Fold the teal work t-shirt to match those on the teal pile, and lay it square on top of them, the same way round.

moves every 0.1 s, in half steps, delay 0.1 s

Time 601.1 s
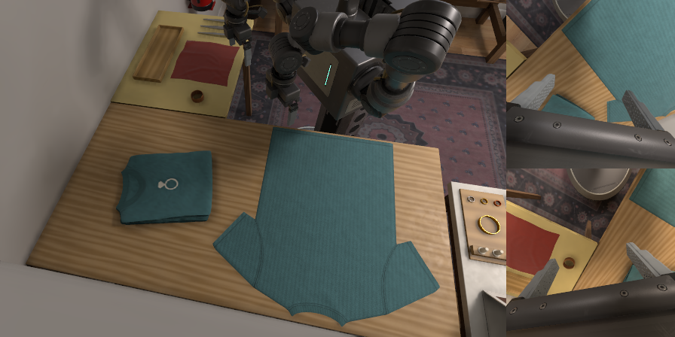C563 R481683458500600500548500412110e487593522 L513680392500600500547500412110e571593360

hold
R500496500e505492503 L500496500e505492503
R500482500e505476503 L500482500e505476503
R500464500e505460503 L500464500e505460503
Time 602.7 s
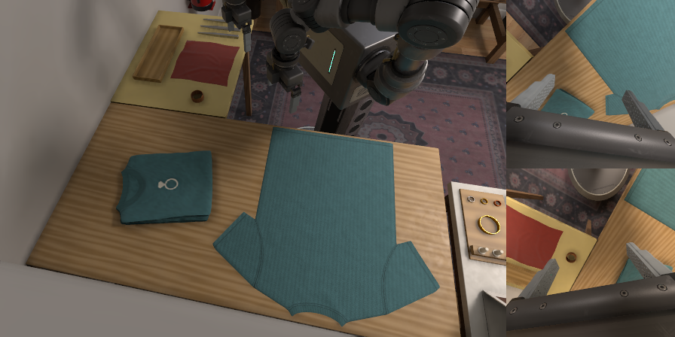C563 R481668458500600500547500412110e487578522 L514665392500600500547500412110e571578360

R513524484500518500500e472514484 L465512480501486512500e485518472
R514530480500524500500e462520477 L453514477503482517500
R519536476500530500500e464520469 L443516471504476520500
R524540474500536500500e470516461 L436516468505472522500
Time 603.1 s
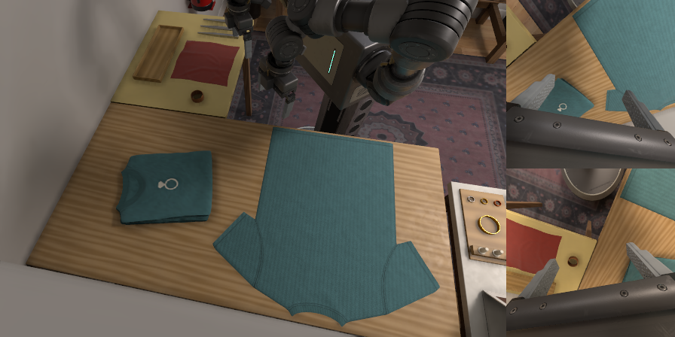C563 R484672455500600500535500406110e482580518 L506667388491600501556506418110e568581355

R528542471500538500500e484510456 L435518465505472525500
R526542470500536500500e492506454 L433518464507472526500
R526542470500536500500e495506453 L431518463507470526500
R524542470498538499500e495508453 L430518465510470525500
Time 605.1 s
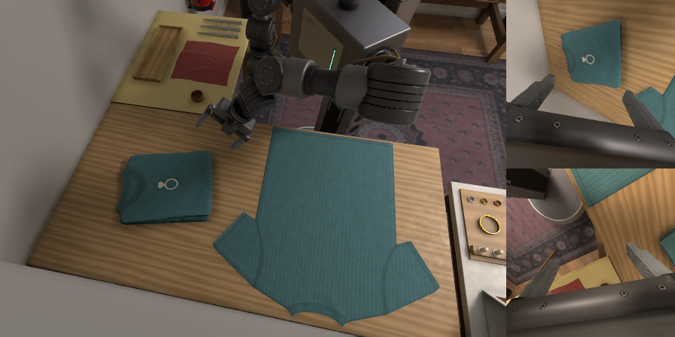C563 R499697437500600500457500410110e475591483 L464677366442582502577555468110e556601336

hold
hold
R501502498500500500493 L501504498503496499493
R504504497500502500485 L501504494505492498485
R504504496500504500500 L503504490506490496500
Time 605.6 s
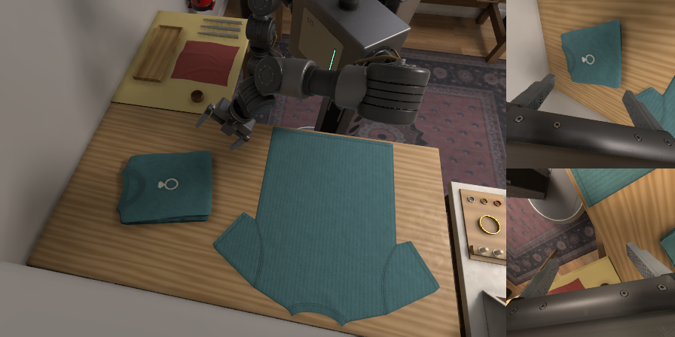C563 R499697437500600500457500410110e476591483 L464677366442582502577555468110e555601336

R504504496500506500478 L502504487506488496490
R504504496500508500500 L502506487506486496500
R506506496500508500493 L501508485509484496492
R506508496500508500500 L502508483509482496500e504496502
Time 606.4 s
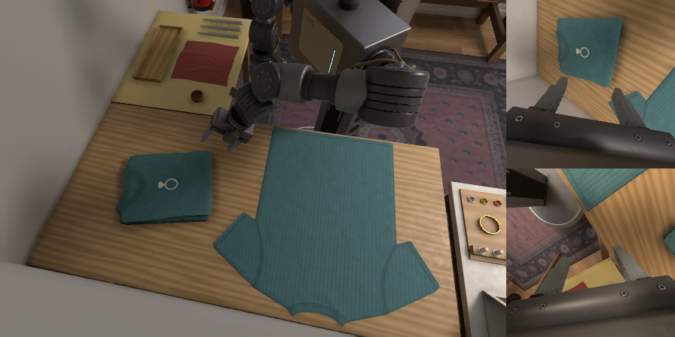C563 R501698435500600500448500415072e476591480 L465679360447585500584553493073e555602335

R511510492500512500492e513496493 L502514474513472493493
R509512491500514500500e511498492 L503516472513468493500
R512512490498514499493e505500489 L503518472514466494492
R511514492498514499500 L503520472514466494500
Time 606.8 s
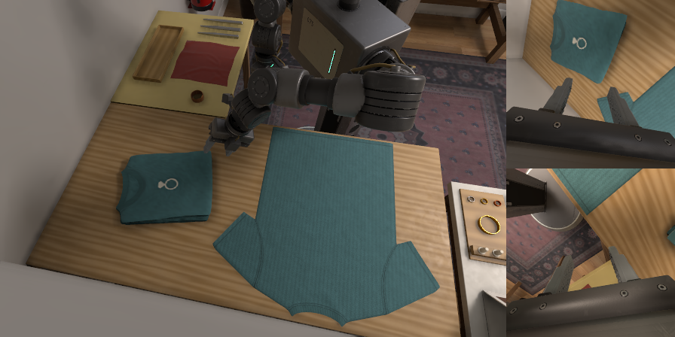C563 R504700433500600500441500420057e478592477 L465681355451587497586549515057e554604334

R512516490500516500500 L503520468514464494500e495518488
R512518490500516500500 L503522468514462494500e493528483
R512518490500516500500 L503524468514462494500
R511516492500516500500 L502524470514464494500
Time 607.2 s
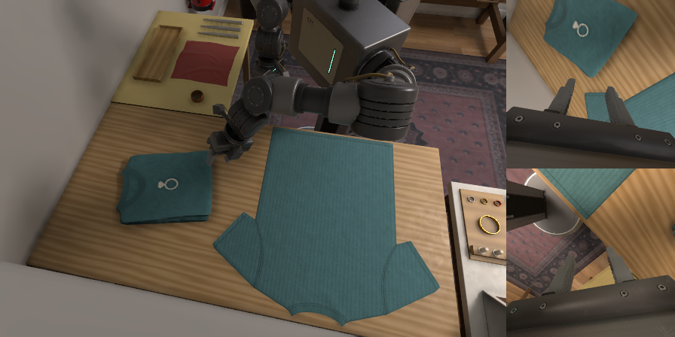C563 R506703432500600500432500426050e479594473 L466685349456590495581542541049e553608332

R511518492500516500500 L501524471513464496500
R511520492500516500500 L501526471513462496500
R511520492500516500500 L501526471512462495500
R509520491500516500500 L502528470512462495500
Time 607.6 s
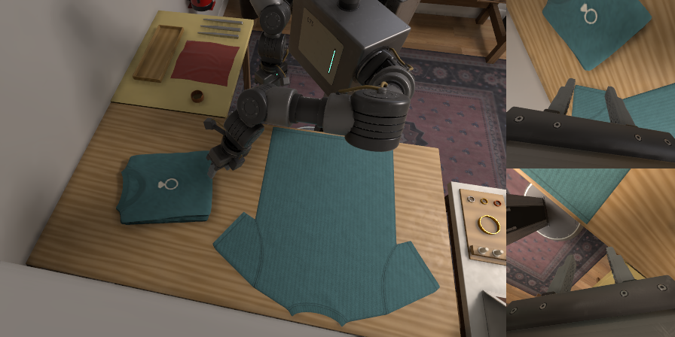C563 R508705430500600500425500433050e479596469 L466689343460592493571535561049e551612330

R510520494500516500500 L503528472511462496500
R510522494500516500500 L503528472511462496500
R510522494500516500500 L500528473511460496500
R508522493500516500500 L500530473511460496500
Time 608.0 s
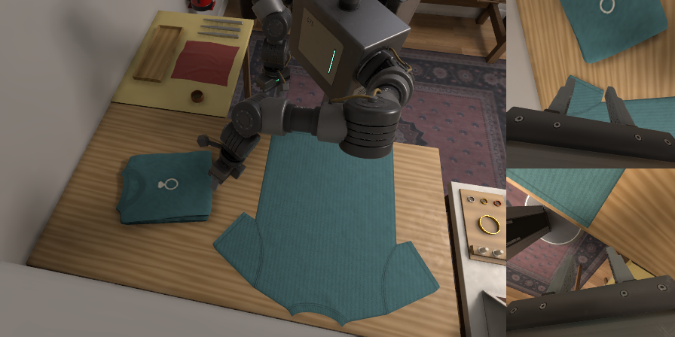C563 R510709428500600500418500442050e480599464 L466694338465593491553527581049e548616328

R508522493498516499500 L500532473509462496500
R508524493497516501500 L500532473508462497500
R510524494499516502500 L500532473508462497500
R510524494500516500500 L500532473510460498500
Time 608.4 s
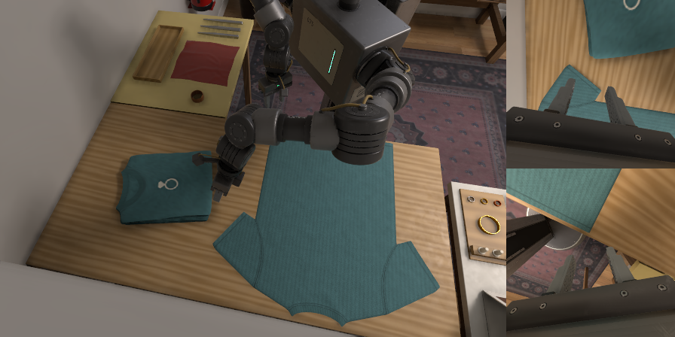C563 R512713427500600500412500452050e480602460 L466700332471595489529520594049e545621328

R510524494500516500500e507506486 L502532474508462497500
R507526495500516500500e508506484 L500532473507462499500
R507526495500516500500 L499532475507460499500
R507526495500516500500 L499534475507460499500
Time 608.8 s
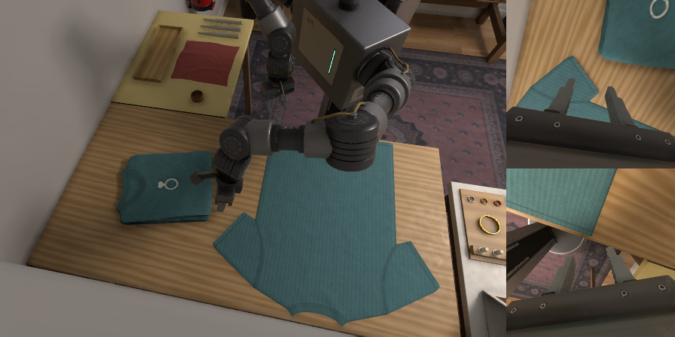C563 R513718426500600500407500462050e482605456 L466706326475596488503513599049e542626327

R509526496500516500500 L499536475505460498500
R507524495500516500500 L499536475505460498500
R506526496500516500500 L499534475505460498500
R506526496500516500500 L498534477507460499500
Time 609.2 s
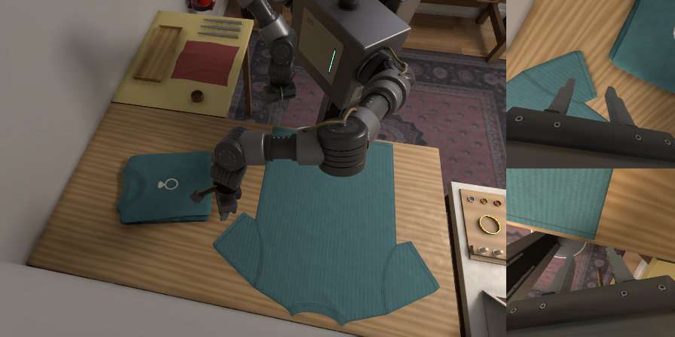C563 R515722424500600500404500473050e482609451 L466713321480597486476509597049e539631327

R506526496498516499500 L498536477505462498500e483518507
R506528496498516499500 L498538477504460500500e483518507
R506530496500516500500e493526487 L498540477504460500500
R506530496500516500500e484538487 L498542477504460500500
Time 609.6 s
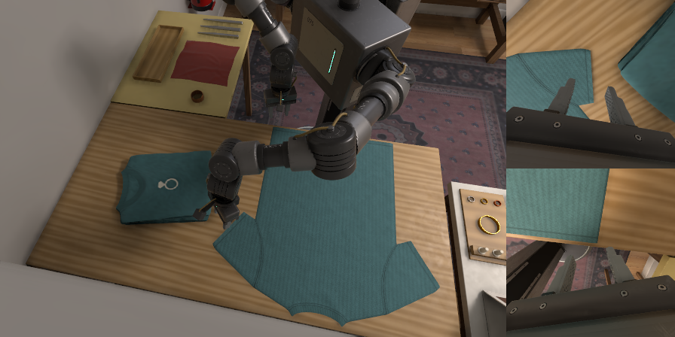C563 R516728424500600499401500485050e482613448 L466720316485598486447505585049e535636328

R506532496500514500500e477546488 L498544477503460499500
R504534497500514500500e476548490 L497544479502462501500
R505534498500514500500e486542488 L498546481502462501500
R505532498500514500500e489534490 L498544481502466501500
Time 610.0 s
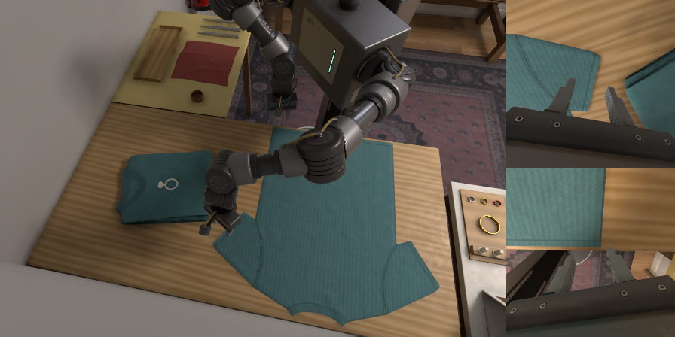C563 R517734423500600500400500496050e478623445 L466729311489598485426503567049e531644329

R505530498500514500500e491532491 L499542484502466501500
R504530497500512500500e490532493 L499540484502470501500
R504528497500512500500e489530495 L498538486502472501500
R503528499500510500500e492534494 L498536486500474500500
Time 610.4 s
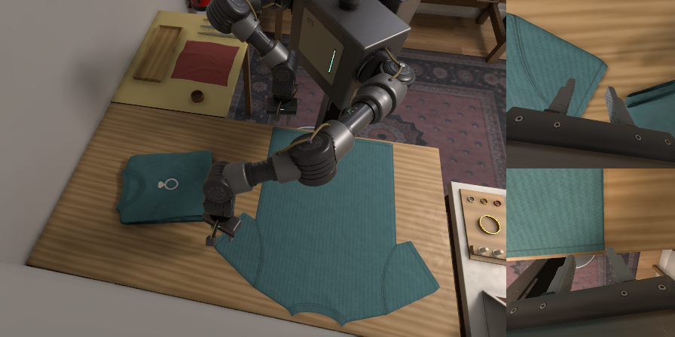C563 R518740422500600500400500505050e476632442 L465737308493598484412501548049e528651331

R503524499499510502500e491530496 L497532487500474500500
R503522499500508500500e489526499 L499530488499478502500
R503520499500508500500e488526501 L499528493499480502500
R501518498500508500500e491528500 L499526493500482500500
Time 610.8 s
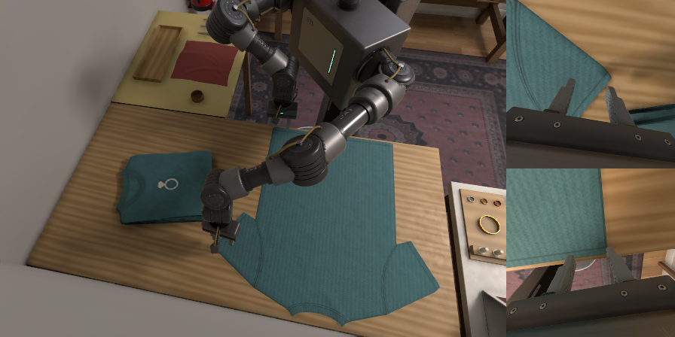C563 R519744422500600500401500511050e474639441 L465743305495599484406501533049e524657333

R503518499500506500500e491524500 L497522492500484500500
R500516500500504500500e493520501 L499518493500488500500
R502514501500504500500e492518503 L500516496499490502500
Re494508504
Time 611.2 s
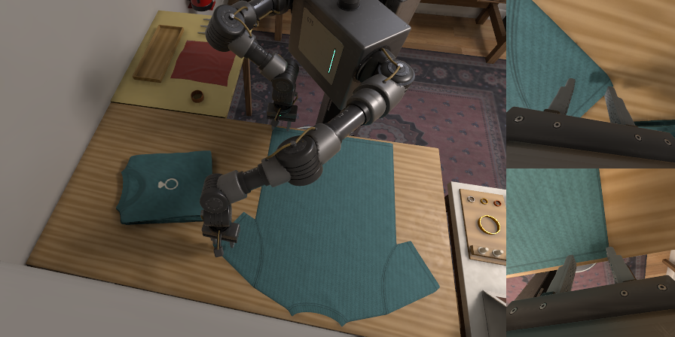C563 R519748422500600500401500516050e472646441 L465748303497599483402500521049e522661336

hold
hold
hold
L498502499
hold
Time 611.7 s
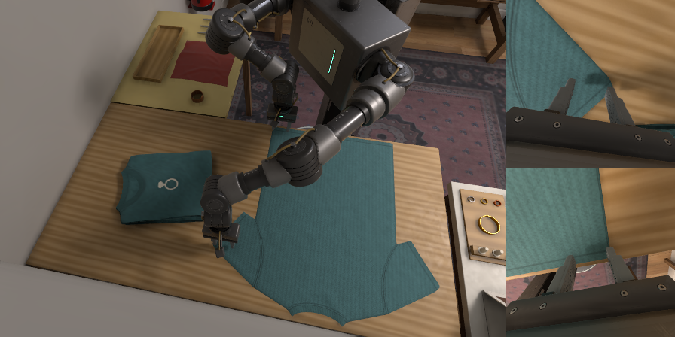C563 R519748422500600500402500518050e471648441 L465749303496598483402500518049e522662336

hold
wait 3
R500504500
hold
hold
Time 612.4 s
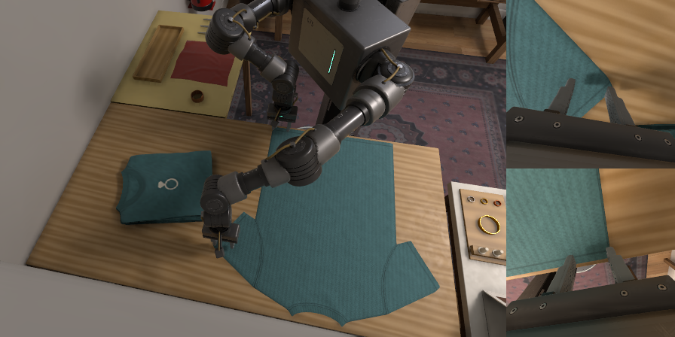C563 R519748422500600500402500518050e471648441 L465749303496598483402500518049e522662336

hold
R502504501 L500504500
R502508501 L501506498
R502512501 L501510498
R503512499 L499512497501498498500
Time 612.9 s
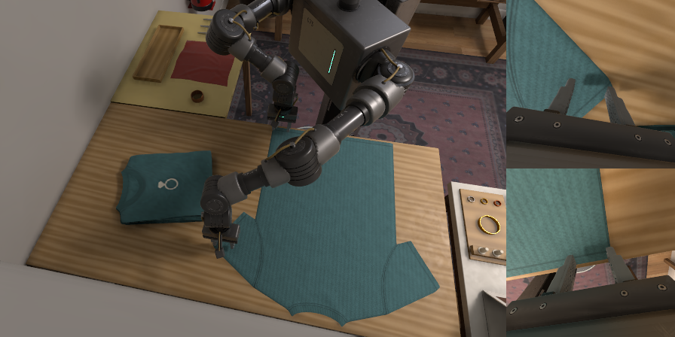C563 R520749422500600500402500518050e472648441 L465749303496598483402500518049e522663336

R503512499499502502500 L499512497
R503512499 L499510497
R503512499 L502510496
R503510499e495512502 L501512498
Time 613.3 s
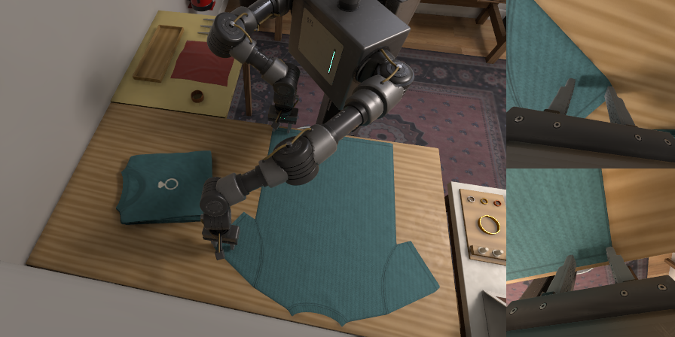C563 R520751422499600500402500518050e472650440 L465751302497599483402500518049e520665338

R502510501e488518505 L501512498
R502512501e488522505 L498512499
R499512502 L500510500
R500512500 L500510500
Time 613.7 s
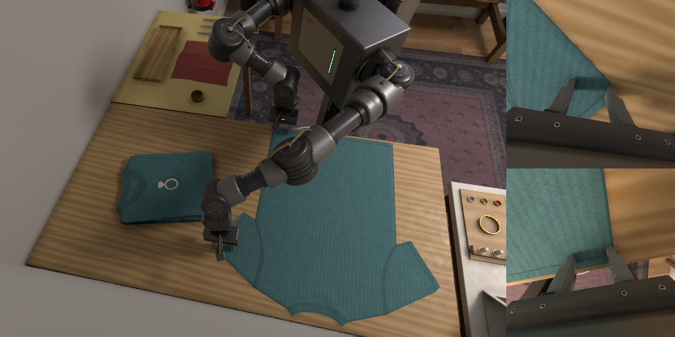C563 R521753422500600500402500518050e471655440 L465753302497599483402500518049e520666338

R500512500 L500510500
R502512501 L500512500
R500502500 L500502500
hold
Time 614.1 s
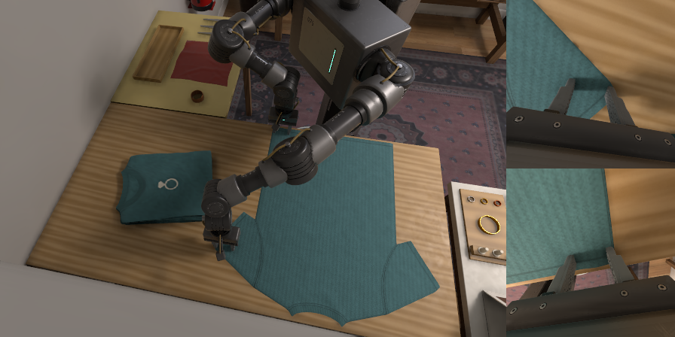C563 R521754422500600499402500519050e471656440 L465754302497598483402500518049e520667338

hold
hold
R500502500
hold
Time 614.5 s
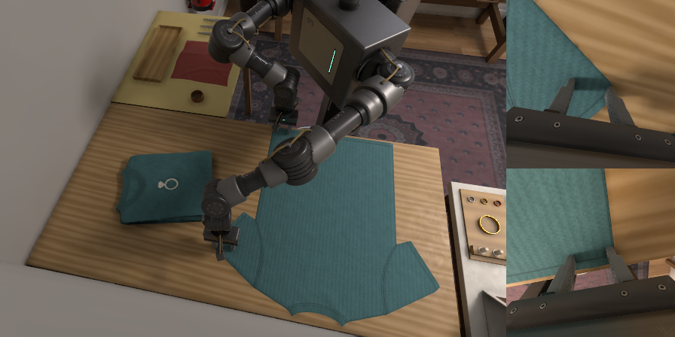C563 R521754422499600500402500518050e471656440 L465754302497599483402500518049e520667338

hold
R500504500 L500504500
L501506498
R500506500
L501508498
R500506500
hold
R500508500
R500508500500500500494 L501510498500500500494
R503506499
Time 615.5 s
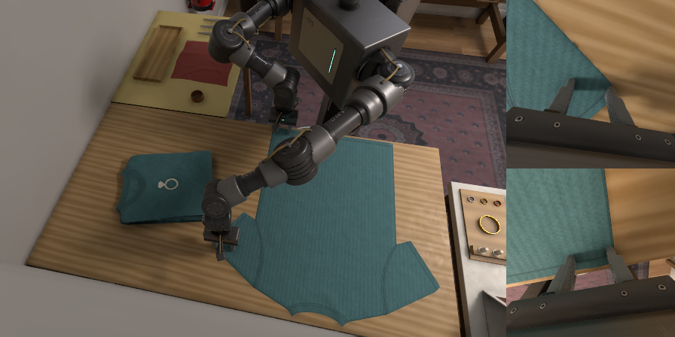C563 R521754422500600499402500518050e471656440 L465754302497599483402500518049e520667338

R505506498500500500490 L504508497500500500494
L505508498
R504508497502500501494 L505510498500500500495
R505508498 L505510498
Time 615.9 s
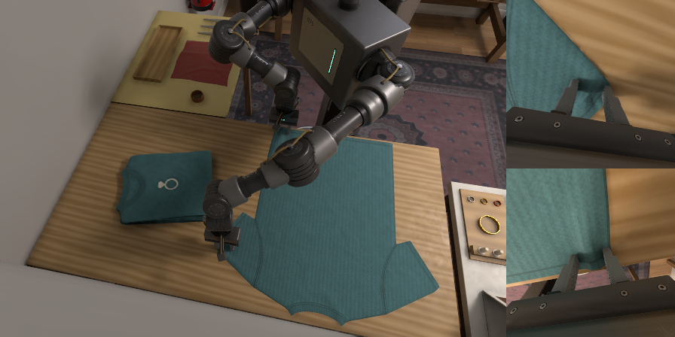C563 R521754421500600499402500518035e471657440 L466754302497598483402500517035e521667337

R505506498500500500495 L505510498500500500494
R505506498 L508508497
R505508498500500500495 L508510497501500498495
R507508499
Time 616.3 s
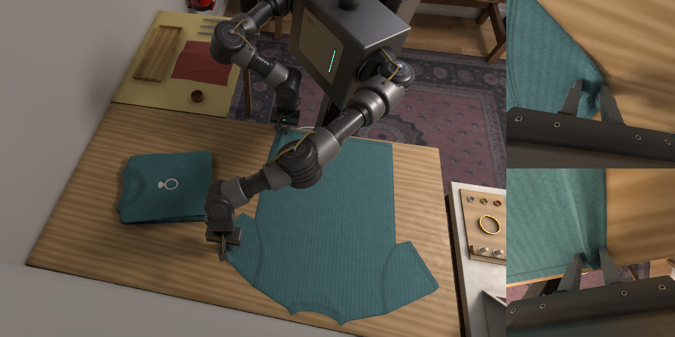C563 R523754421500600499402500518025e472657439 L467754301497598483402500517024e522666335

R505506498500500500495 L505510498500500500495
R506506496 L508508497
R505508498502500501494 L508510497500500500495
R508506497 L508510497
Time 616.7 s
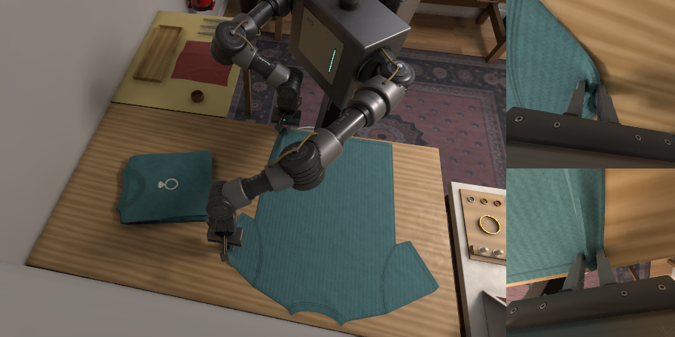C563 R524754421500600499402500518019e473657438 L468754301497598483402500518019e524665334

R507506499500500500495 L507510499501500498495
R508508497 L507510499
R505508498500500500497 L507510499501500498497
R505506498 L508510497
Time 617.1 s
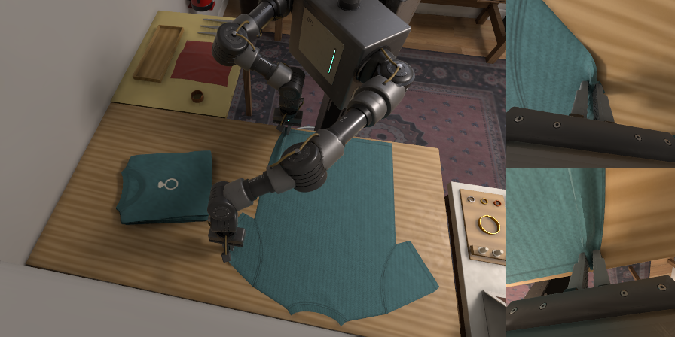C563 R525754421500600499402500518005e474657437 L469754301497599483402500517005e525665333

R505506498 L508510497
R505508498 L508510497
R505506498
hold
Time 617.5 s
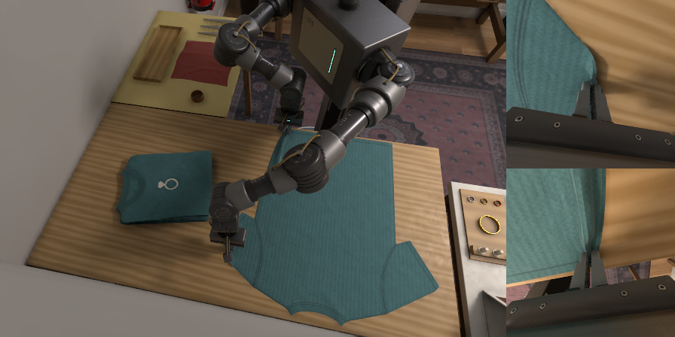C563 R526754421499600500402499518005e475657437 L470754301497599483402500517005e526665331

R503508499
hold
hold
hold
hold
R501506498
hold
hold
R501508498
hold
hold
hold
R501506498
hold
hold
R501508498
hold
hold
hold
R501506498
hold
hold
R500508500
hold
hold
hold
R501506498
hold
hold
R500508500
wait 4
R501506498
hold
hold
R500508500
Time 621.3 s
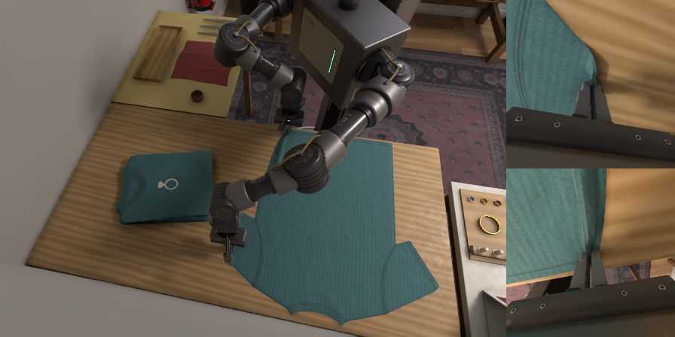C563 R526754421500600500402500518005e476657437 L470754301497599483402500517005e526665331

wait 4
R500506500
hold
hold
R501508498
hold
hold
hold
R500506500
L503512499
hold
hold
hold
L503510499
R501504498 L503504499500500500500
R501502498 L503494499
R501496498 L503482499501500503500
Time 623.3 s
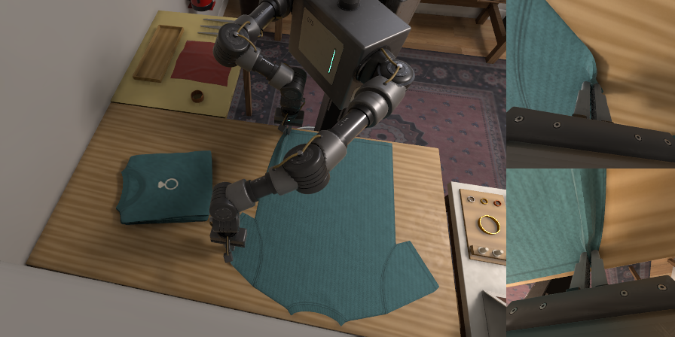C563 R526754421500600500402500518005e476657437 L470754301497599483402500517005e526664331

R502492501499500497500 L503470499502500505500
R502488501 L507460499502500505495
R504486502 L512454499502500505500
R504484500499500497500 L517446497504500506500
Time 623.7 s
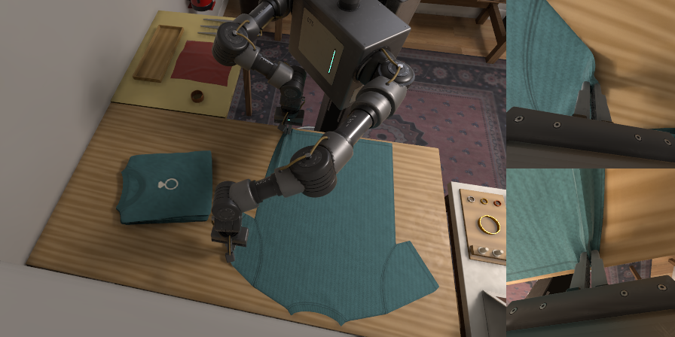C563 R526752420501600499402501518004e475656437 L471748301494599484402497517005e530660327

R505482498 L522444495504500506500
R507482499 L528444494503500508500
R507482499501500498500 L532448494503500508500
R509484500500500496500 L539450493504500509500
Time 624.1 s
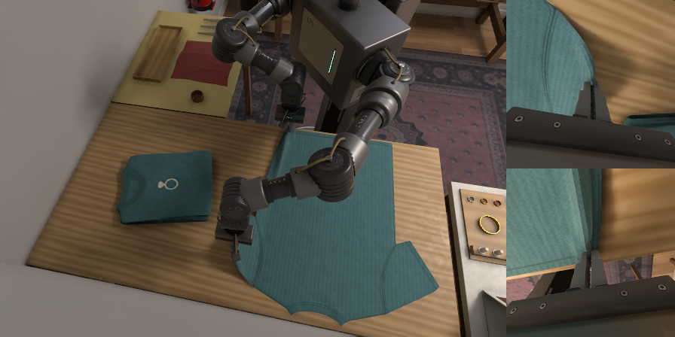C563 R527748420502600499402502518004e475653438 L475737300490598486402492517003e540652321

R510486498 L545452491504500506500
R513486497 L549456491504500506500
R513488497501500498500 L552460490504502506500
R514488498499500497500 L556464490504500509500
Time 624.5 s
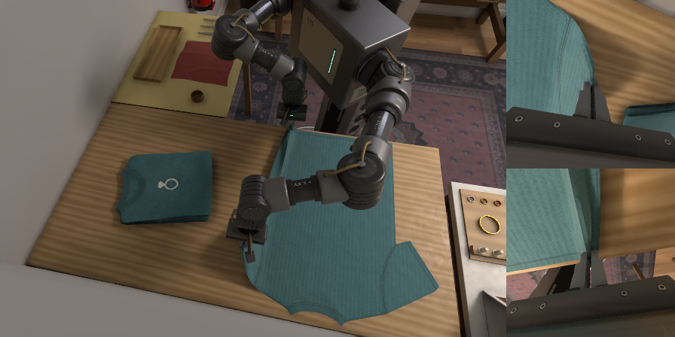C563 R529744420504600499402504518004e475651438 L484727298484598488402487517003e553647314

R514490498499500497500 L559468489504500509500
R514492498499500497500 L562472488504500509500e587480478
R514494498 L564476487504500509500e585486482
R517494497499500497500 L566480488504500509500
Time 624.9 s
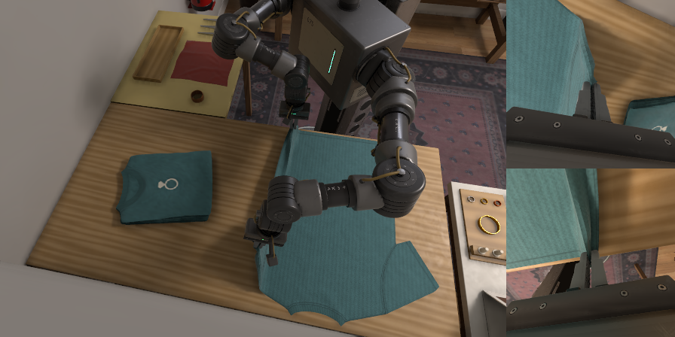C563 R532742419506600499402506518004e475649437 L496720296478597490403480517003e570644308

R517494497 L568486489505500507500
R515498496499500497500 L564492487504502506500
R513500497 L559496489504502506500
R512502499501500498500 L549500491504500506500
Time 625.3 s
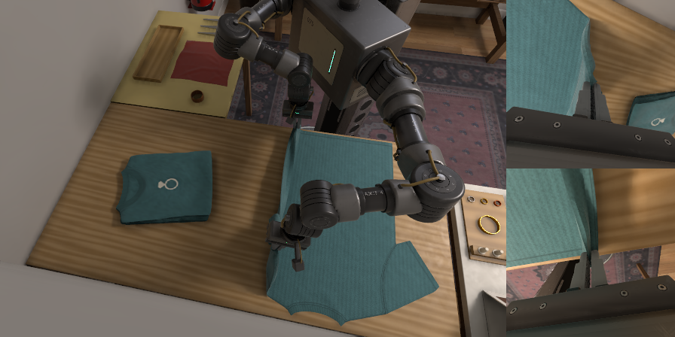C563 R535740419507600498402507518004e477649436 L509716293473596493405474517003e587645306

R509502500501500498500 L542502492504500506500
R507502499 L532504494502500505500
R505502498 L524504496
L514504498
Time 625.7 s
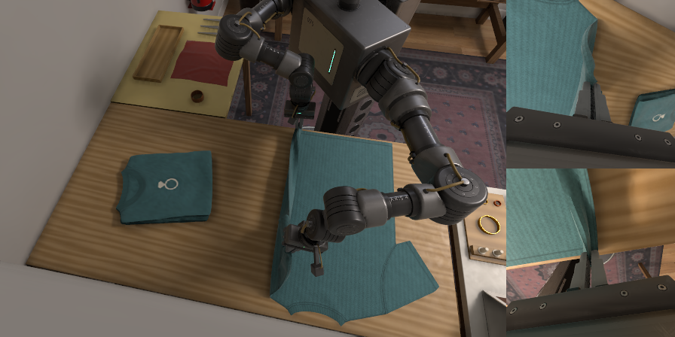C563 R537740418508600499402508518004e478649436 L518716292469595495406470517003e599648305

L504502500
hold
hold
L500502500
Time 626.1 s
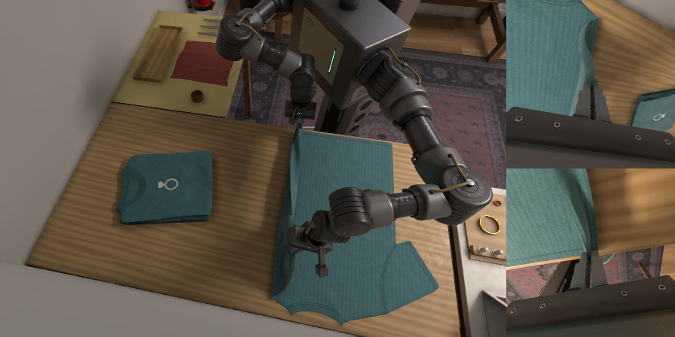C563 R538740418508600499402508518004e478649435 L520716291469595495406470517003e601649305

hold
hold
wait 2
R501502503 L502502501
R504500502499500497500 L509498500501500503500
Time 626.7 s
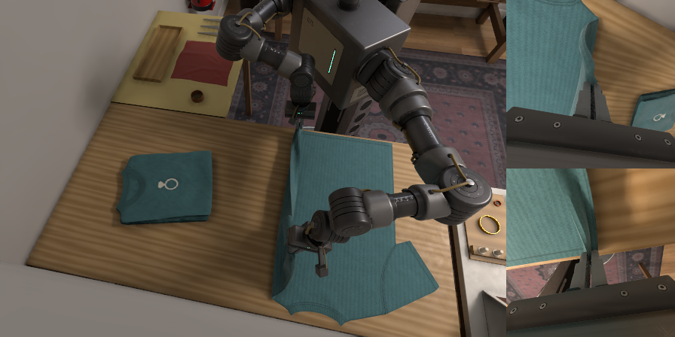C563 R538740418508600499402508518004e478649435 L520716291469595495406470517003e601649305

R505498503 L516496499502500505500
R506500501 L529500496504500506500
R509502500 L538508495504500506500
R513506497499500497500 L549516491504500506500
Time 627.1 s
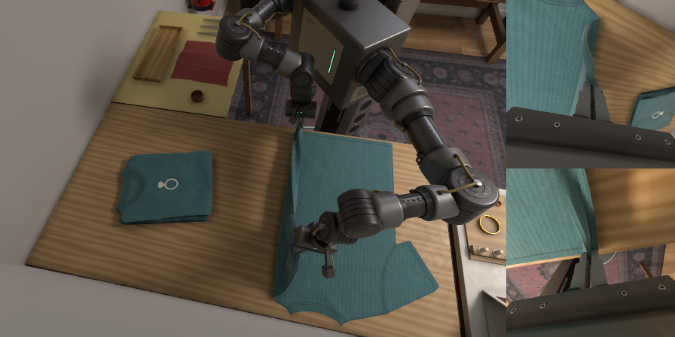C563 R539740418509600498402510518004e478649436 L524716291466594496407467516003e606650306

R514508498 L555520489503500508500
R513510497e502522496 L559526489503500508500
R513510497e496542496 L556530490503500508500
R513510497499500497500e491560500 L556534490502500505500
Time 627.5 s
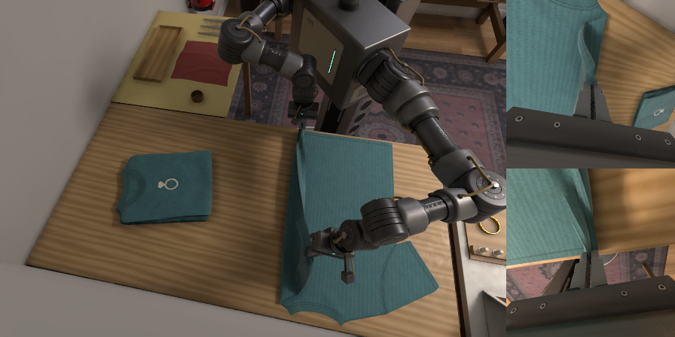C563 R541741418511599498402511518004e479652435 L535720289461592498409462516003e618655308

R512512499e496566498 L552538490502500505500
R512516499e503568499 L549542491502500505500
R512516499e504562500 L544544493501500507500
R510516498499500497500e504544502 L539546493499500506500
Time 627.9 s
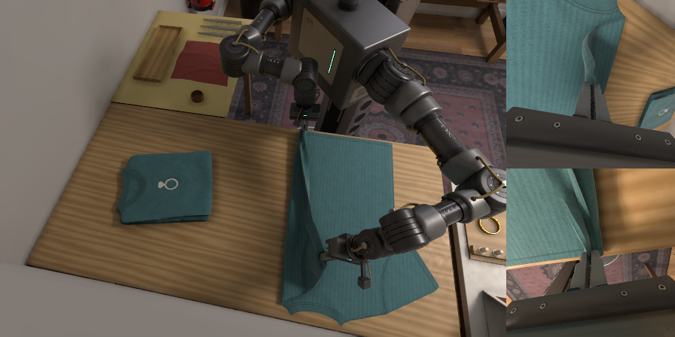C563 R544743417512599498402512518004e478666435 L545727287457590500411458515003e629661312

R507518499e501526503 L537552494499500506500
R504518500e502514501 L530552493501500507500
R504520500e502516501 L529556496502500505500
R504520500e503510499 L521554497501500507500
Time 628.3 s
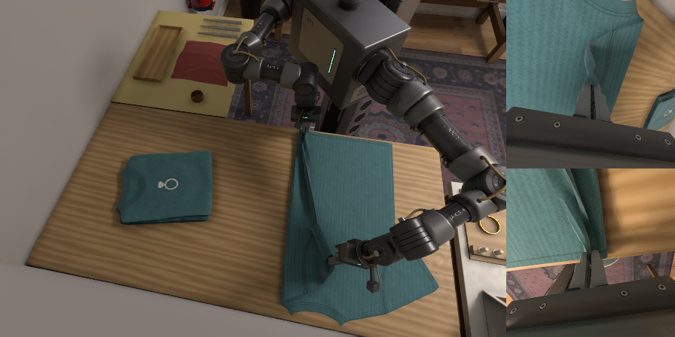C563 R545746417513599497403514518004e479674435 L552737286453589500412454515003e637665315

R504518500499500497500e502510501 L517554497
R504516500e499508502 L510548498500500504500
R503514499e502506501 L505540498500500504500
R500512500 L502532501500500504500
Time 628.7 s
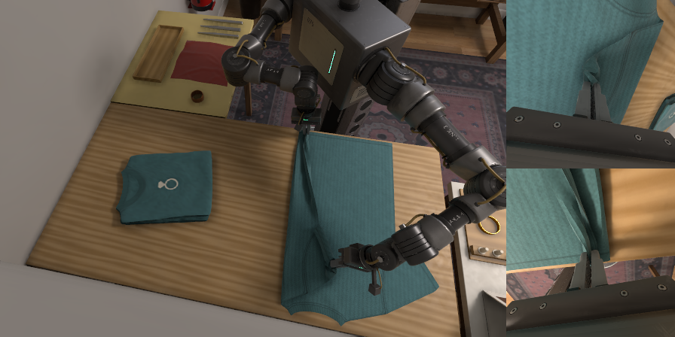C563 R546749417514599497403515518004e479678435 L555747285451587500414451515003e639666316

R502510501 L502524501
L502514501
L500506500
hold
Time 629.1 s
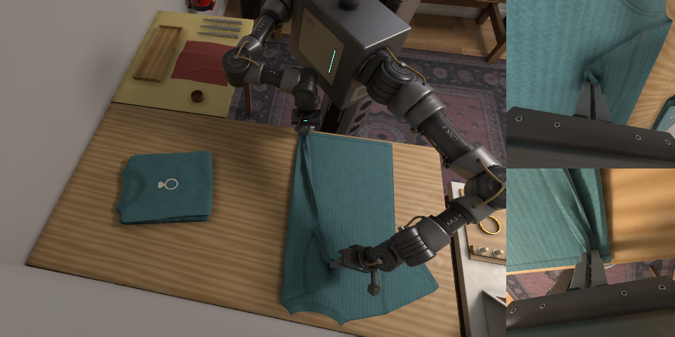C563 R546751417514599497403515518004e480679436 L556751285449586500415450515003e639666316

hold
hold
hold
L498502499
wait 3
R500500500 L497494501
L495484502501500498500
R497498501 L491474500499500497500
R497496501502500501500 L487468500498502495500
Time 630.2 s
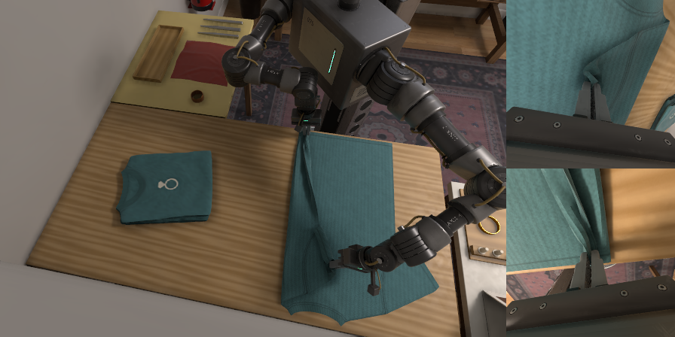C563 R546750417514599497403515518004e480679436 L555749285450586501415450515003e639666316

R495494502 L484462501498502495500
R496494500 L479458503499500493500
R493494501501500503500 L474454503499500493500
R492492503 L467450504499500493500
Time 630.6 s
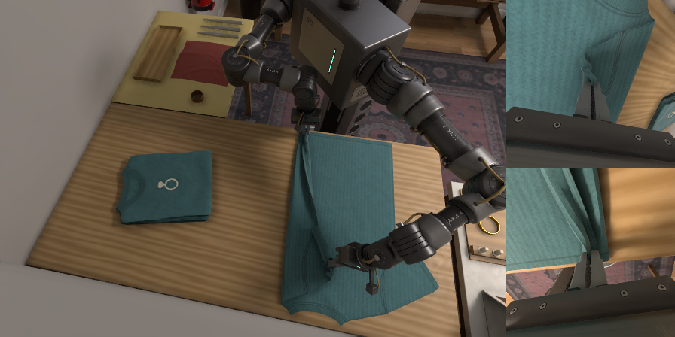C563 R546749417514599498403514518004e479677436 L552742285453588500413454516003e637665315

R490492502501500503500e497468496 L462452504497500492500
R488490501501500503500e495460497 L458454504498500490500
R486490502500500504500e495456497 L446456505498502490500
R483490503500500504500e494456499 L438460507498500490500
